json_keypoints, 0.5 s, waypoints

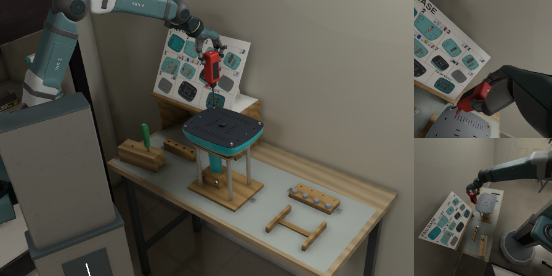R 181 -614 476, -3 -2 -100, 21 -98 2, 36, tips 23 24 124, 21 75 126, 4 76 127. Base. Camera -1278 78 1194, 77 -34 -54, -45 -89 -7
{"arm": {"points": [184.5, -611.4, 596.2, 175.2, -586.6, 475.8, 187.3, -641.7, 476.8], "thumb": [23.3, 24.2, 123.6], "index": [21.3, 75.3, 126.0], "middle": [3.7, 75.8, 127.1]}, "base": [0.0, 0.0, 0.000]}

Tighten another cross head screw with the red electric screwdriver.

{"arm": {"points": [188.1, -612.4, 597.6, 173.0, -595.5, 477.9, 184.5, -635.4, 478.0], "thumb": [20.0, 54.6, 113.9], "index": [20.4, 53.3, 120.4], "middle": [4.4, 61.5, 122.0]}}
